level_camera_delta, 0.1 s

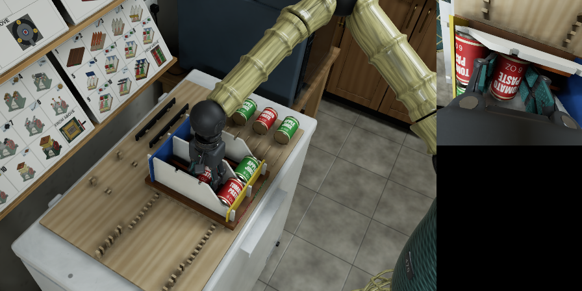R 4 939 706, 0 100 0, -86 1 51, 53. Camera 1884, 3 75 66, 100 -4 0

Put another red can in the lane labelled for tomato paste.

R500510500500500500491
